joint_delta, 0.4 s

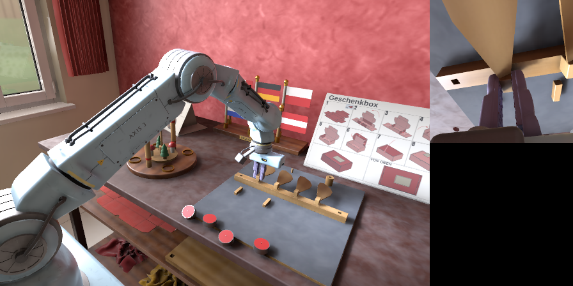R joints 11 52 2 73 -21 66 -29, 678 -112 54, -3 0 -100, 4 -100 0, 11. Torso joints 452. Base. Camera -8 -452 500, 73 55 -41, 61 -79 3

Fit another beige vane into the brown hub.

R484447506495474571458489 B500500500
